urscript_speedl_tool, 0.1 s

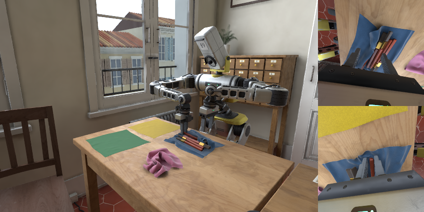R 150 451 1146, 0 100 0, 77 0 64, 19. L 254 373 1006, -6 100 7, -73 0 -68, 60. Base. Camera 1210, 0 24 97, 100 1 0

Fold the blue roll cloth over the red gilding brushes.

speedl(in_tool([-0.019, -0.001, -0.071, 0.00, 0.00, 0.00]), a=5) # right
rq_move(211) # right
speedl(in_tool([0.000, 0.000, 0.000, 0.00, 0.00, 0.00]), a=5) # left
rq_move(116) # left
set_base([0.000, 0.000, 0.00])
